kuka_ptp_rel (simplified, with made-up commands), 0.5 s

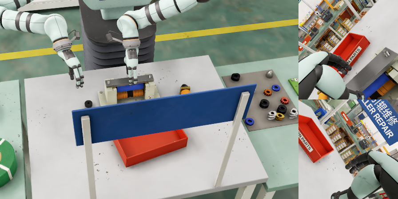R joints 41 77 -32 133 61 -71 70, 486 -235 181, 31 0 -95, 90 32 29, 55, tips 13 6 105, 18 73 106, 4 73 105. L joints 111 29 -102 115 80 -90 148, 442 -31 119, 6 -3 -100, -100 -2 -6, 50, tips 13 -8 105, 18 -70 105, 4 -71 105. Torso joints 243. Base. Camera 1574 -274 1263, -65 19 -74, 22 97 5

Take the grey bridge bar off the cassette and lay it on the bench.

R: GRIP(54.9)
L: PTP_REL {A1 -1.19, A2 -1.48, A3 -0.30, A4 -2.93, A5 1.91, A6 1.03, A7 -3.26}
L: GRIP(48.7)
L: SET_thumb({thumb_x 0.0, thumb_y -1.6, thumb_z 0.0})
L: SET_middle({middle_x 0.0, middle_y 1.6, middle_z 0.0})
